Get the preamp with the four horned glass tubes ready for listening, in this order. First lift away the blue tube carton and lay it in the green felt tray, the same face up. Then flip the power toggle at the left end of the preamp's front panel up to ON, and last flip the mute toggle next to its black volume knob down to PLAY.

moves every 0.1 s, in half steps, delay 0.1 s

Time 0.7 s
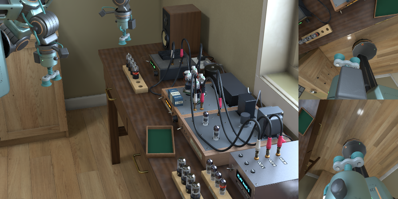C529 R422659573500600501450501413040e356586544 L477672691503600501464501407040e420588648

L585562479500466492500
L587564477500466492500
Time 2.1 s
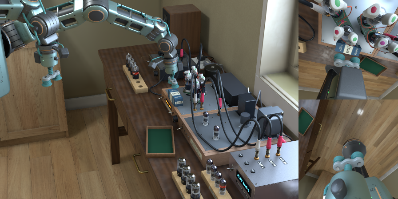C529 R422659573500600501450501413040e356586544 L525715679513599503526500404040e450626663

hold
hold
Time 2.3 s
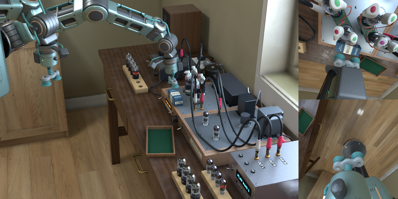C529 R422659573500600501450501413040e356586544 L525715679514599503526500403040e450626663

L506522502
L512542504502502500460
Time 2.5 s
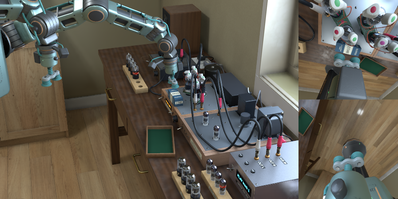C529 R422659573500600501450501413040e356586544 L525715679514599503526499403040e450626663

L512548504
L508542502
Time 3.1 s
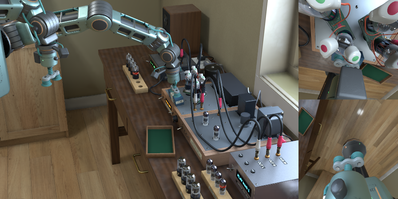C529 R422659573500600501450501413040e356586544 L527726679514599504525500403000e453636664

L500506500
hold
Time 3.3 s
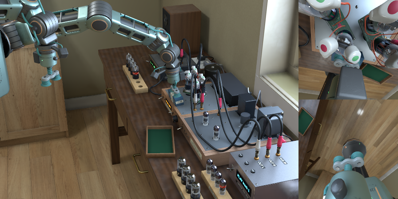C529 R422659573500600501450501413040e356586544 L527726679514599504525500403000e453636665

hold
L494484494
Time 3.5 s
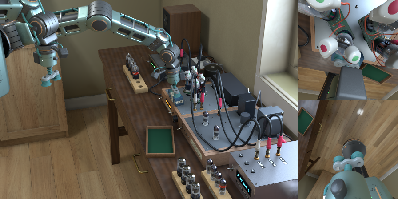C529 R422659573500600501450501413040e356586544 L527726679514599504525500403000e453636665

L487466484
L478462455500506504500
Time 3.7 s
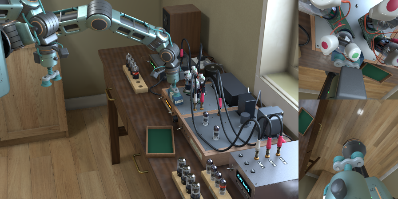C529 R422659573500600501450501413040e356586544 L527724679514599504525500403000e453635664

L467474427500512506500e484472445
L465490407500514508500
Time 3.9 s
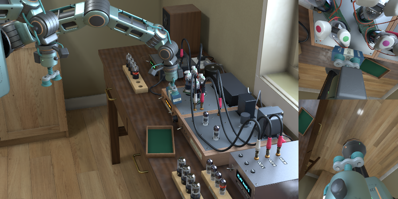C529 R422659573500600501450501413040e356586544 L524721673512599503522500403000e451630661

L466504399498514508500
L466512395498516510500
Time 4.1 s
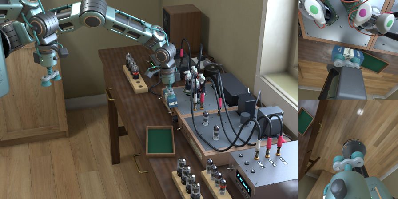C529 R422659573500600501450501413040e356586544 L520720663510599503518501402000e449628653

L466514395498516510500
L466516397498516508500
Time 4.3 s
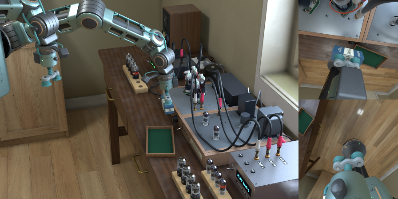C529 R422659573500600501450501413040e356586544 L517722652507600502512501401000e448627648

L466520397498514508500
L468532403500512508500
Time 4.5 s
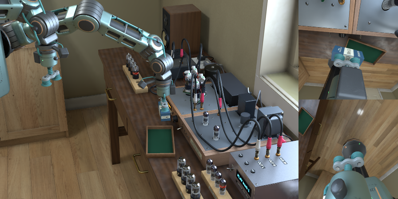C529 R422659573500600501450501413040e356586544 L513723641504600501506501400000e446628642

L471544411500510506500
L475548431498508504500
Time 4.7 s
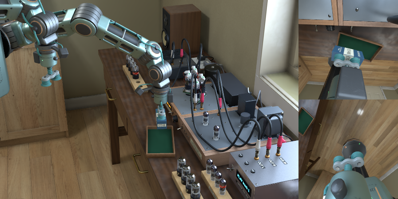C529 R422659573500600501450501413040e356586544 L509729629501600502501502400000e445632635

L484542451498506502500
L491526474
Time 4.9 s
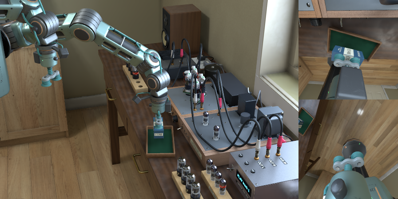C529 R422659573500600501450501413040e356586544 L508732624500600501499501400000e444634634

L496512490
hold
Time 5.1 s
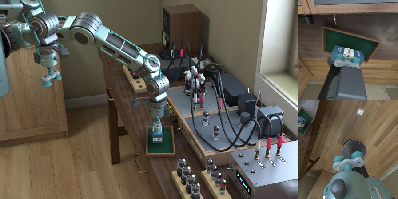C529 R422659573500600501450501413040e356586544 L507735622500600501499501400000e444636632

hold
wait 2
L506508500
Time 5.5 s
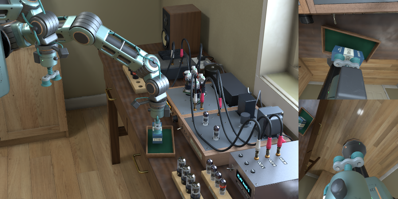C529 R422659573500600501450501413040e356586544 L507735622500600501499501400000e444636632

L510516500500500498500
L510520502
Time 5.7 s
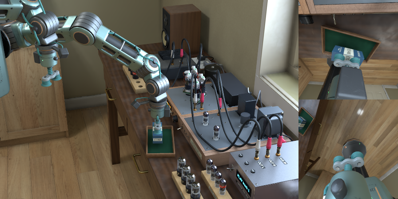C529 R422659573500600501450501413040e356586544 L507735622500600501499501400000e445637633

L508518502500500498500
L506516500
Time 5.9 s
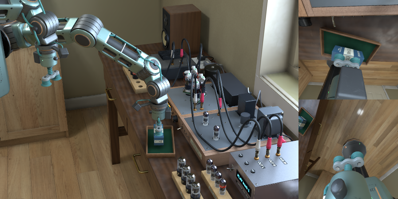C529 R422659573500600501450501413040e356586544 L508737622501600501499501400000e445639633

L502514500
L500512500
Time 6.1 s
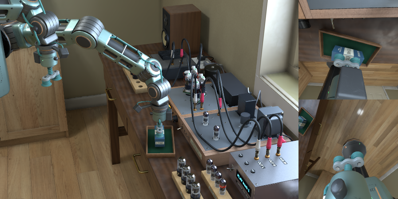C529 R422659573500600501450501413040e356586544 L509739622501600501499501400000e446641633

L500508500500500500530
L500506500
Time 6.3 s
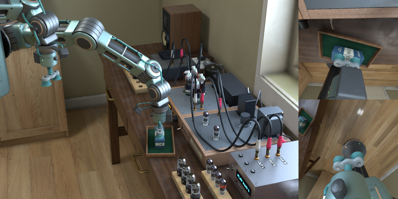C529 R422659573500600501450501413040e356586544 L509740622501600501499501400000e446642633

hold
hold
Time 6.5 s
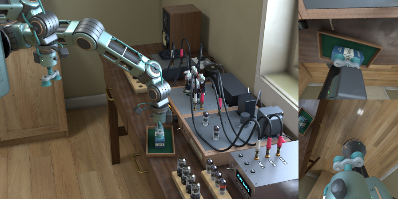C529 R422659573500600501450501413040e356586544 L509741622501600501499501400000e446642633

hold
hold
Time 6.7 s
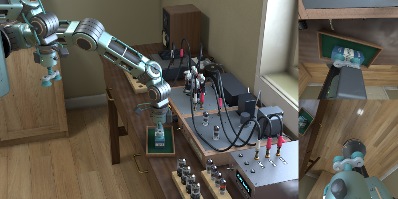C529 R422659573500600501450501413040e356586544 L509741622501600501499501400040e446642633

L500480504
L500464510500500498500
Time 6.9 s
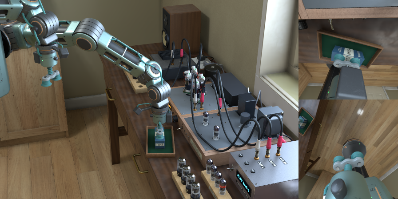C529 R422659573500600501450501413040e356586544 L509741622501600501499501400040e446642633

L499460528500496490500
L496470550501492480500e475452475
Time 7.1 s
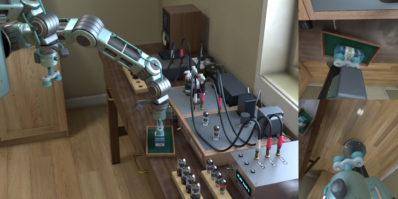C529 R422659573500600501450501413040e356586544 L509737624502600501499501400040e446639633

L497484570503490474500
L497496584505490470500
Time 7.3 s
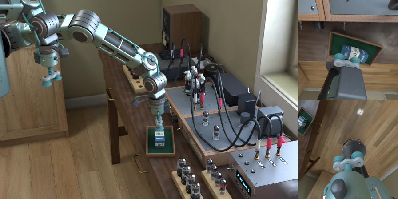C529 R422659573500600501450501413040e356586544 L509734632513599502503501400040e442632630

R500500500 L497502590505488468500
L497504592505488468500
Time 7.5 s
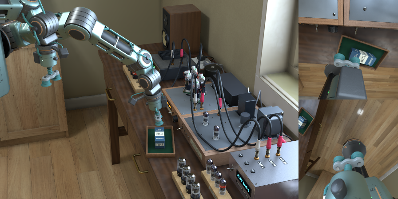C529 R422659573500600501450501413040e356586544 L509734639522598503506502400040e441631629

L497504592505488468500
L495506590505488468500
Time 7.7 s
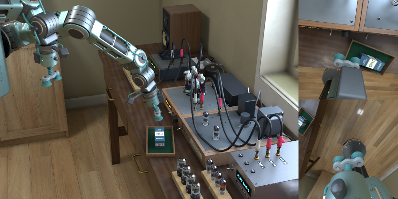C529 R422659573500600501450501413040e356586544 L509734648533594506511502401040e440629628

L495512592505488468500e506518500
L497516592505490468500
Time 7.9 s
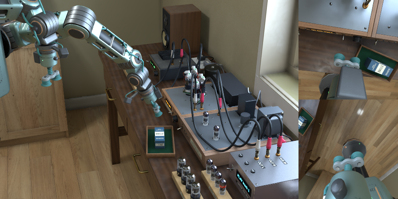C529 R422659573500600501450501413040e356586544 L508735660546588510517502401040e440630628

L497520594505490470500
L497522592503490474500
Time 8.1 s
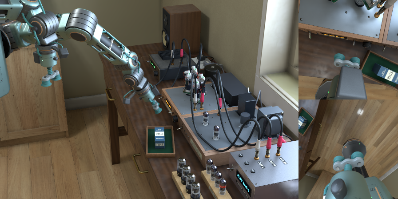C529 R422659573500600501450501413040e356586544 L508737668553584512520502402040e441632629

L497522578503492478500
L496518560503494482500
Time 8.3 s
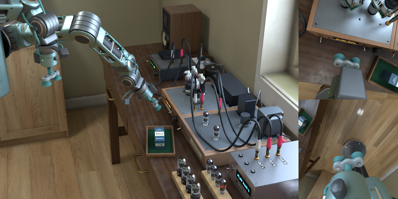C529 R422659573500600501450501413040e356586544 L508740679561578515524500403040e445637633

L497510534502496488500
L499504514
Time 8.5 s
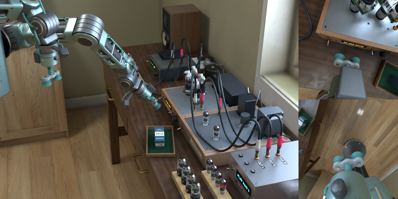C529 R422659573500600501450501413040e356586544 L507741683564575517525500403040e446638634

L500500502
hold
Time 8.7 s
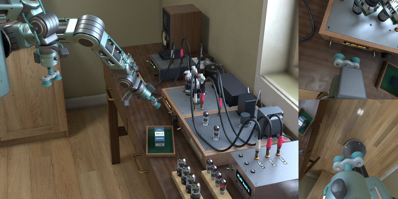C529 R422659573500600501450501413040e356586544 L507741684565574517525500403040e446639635

hold
L500500500
L500502502
L497508520
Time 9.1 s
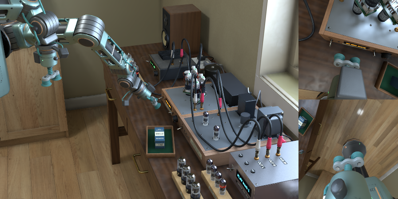C529 R422659573500600501450501413040e356586544 L507741684565574517525500403040e446639635

L494514542
L494522562
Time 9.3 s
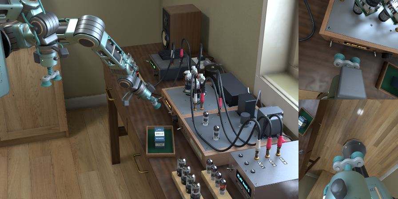C529 R422659573500600501450501413040e356586544 L507742685565574517525500403040e447640636

L496526568e522536541
L508524558e517534537
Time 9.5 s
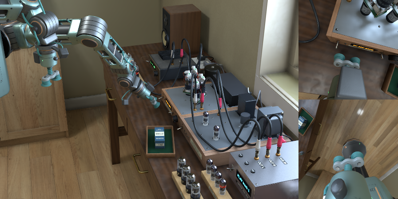C529 R422659573500600501450501413040e356586544 L507744691565574517525500403040e449642640

L521518539
L525510523
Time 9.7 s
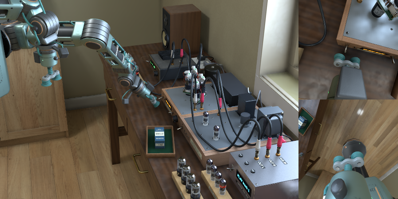C529 R422659573500600501450501413040e356586544 L508747699565575517525500403040e452647646

L518504511
L512496504
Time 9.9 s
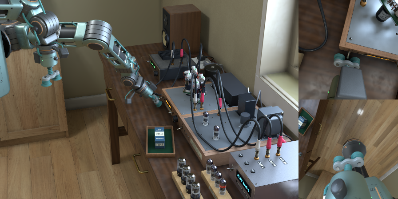C529 R422659573500600501450501413040e356586544 L510748700565575517525500403040e452648647

L508490500
L506488500
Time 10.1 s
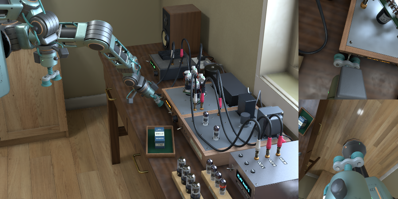C529 R422659573500600501450501413040e356586544 L511748701565575517525500403040e452648648

L504484500
L504478500
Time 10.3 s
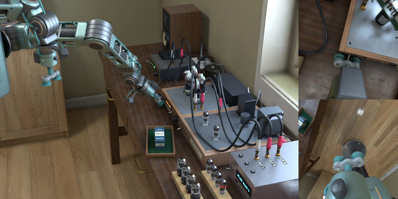C529 R422659573500600501450501413040e356586544 L511747701564575517525500403040e452648648

L504478500
L502480500
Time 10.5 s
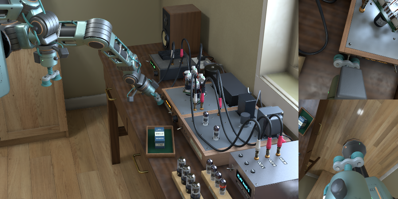C529 R422659573500600501450501413040e356586544 L512745701565574517525500403040e452646648

L502480500
L496484498
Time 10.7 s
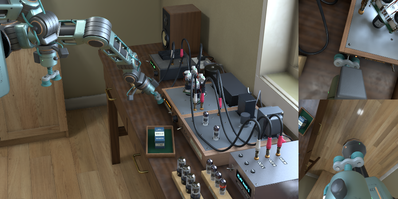C529 R422659573500600501450501413040e356586544 L511744701564575517525500403040e452645648

L486486493
L475484477500500502500
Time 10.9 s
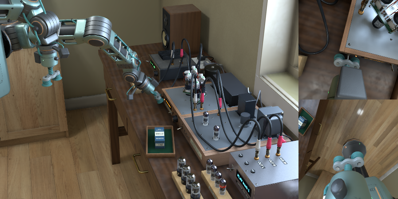C529 R422659573500600501450501413040e356586544 L511743701564575517525500403040e452644647

L472488457498500506500
L491488430497500514500
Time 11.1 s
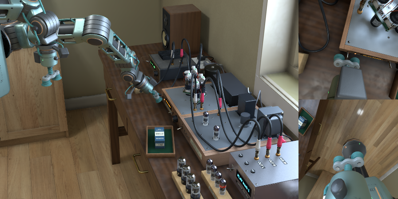C529 R422659573500600501450501413040e356586544 L509742699564575517525500403040e451642646

L515488413495500522500
L523486415495500522500
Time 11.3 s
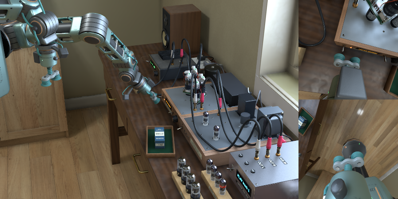C529 R422659573500600501450501413040e356586544 L507741692561578516525500403040e449639642

L519488429495500518500e485486473
L512492458496500512500e491494482
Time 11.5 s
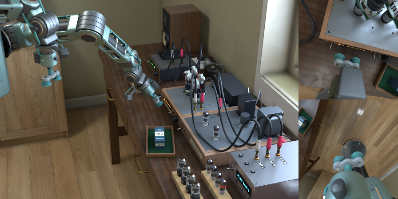C529 R422659573500600501450501413040e356586544 L510739683554583514525500403040e447636638

L505498482e498500494
hold
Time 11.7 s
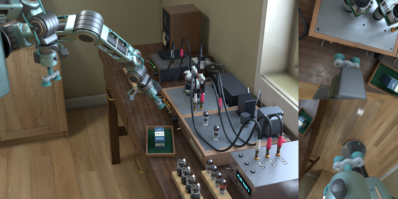C529 R422659573500600501450501413040e356586544 L511738678550585513525500403040e446635636

L500500500
hold
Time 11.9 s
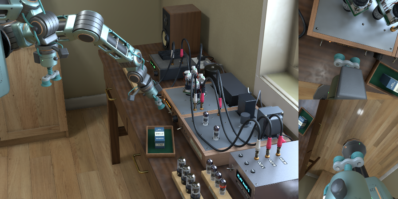C529 R422659573500600501450501413040e356586544 L511738678550586513525500403040e446635636

hold
L515500481
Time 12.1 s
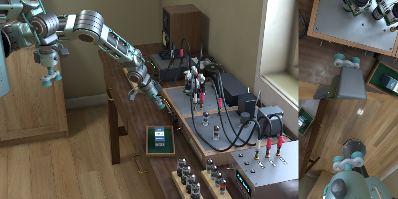C529 R422659573500600501450501413040e356586544 L511738678550586513525500403040e446635636

L529502465
L537510465
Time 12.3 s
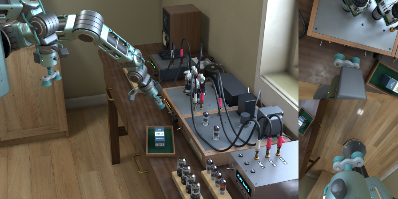C529 R422659573500600501450501413040e356586544 L512738676550586513525500403040e446636636

L537516477
L526522491
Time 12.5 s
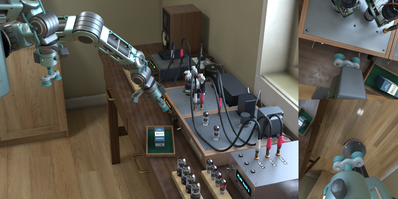C529 R422659573500600501450501413040e356586544 L517740672550586513525500403040e446639635

L512526500
L504526502
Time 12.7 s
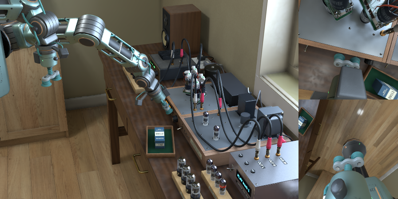C529 R422659573500600501450501413040e356586544 L519741671550586513525500403040e447640636

L502524502
L502524500
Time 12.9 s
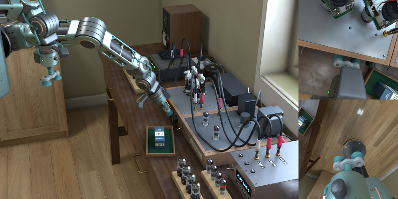C529 R422659573500600501450501413040e356586544 L520744671550586513525500403040e448642636

L504522500
L504522500
